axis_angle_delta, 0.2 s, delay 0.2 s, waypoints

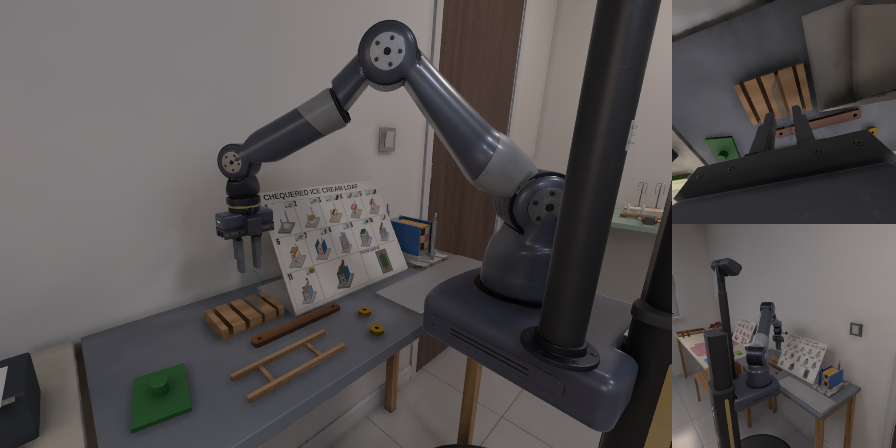R 453 395 124, 0 -1 -100, 10 -100 1, 26. Base. Camera -186 622 385, 78 -57 -25, -59 -81 0

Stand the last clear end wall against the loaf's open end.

position: 0.0 0.0 -0.3; rotation: 0.68 -0.73 0.03 0.1; gripper: 0.0
base: 0.0 0.0 0.0
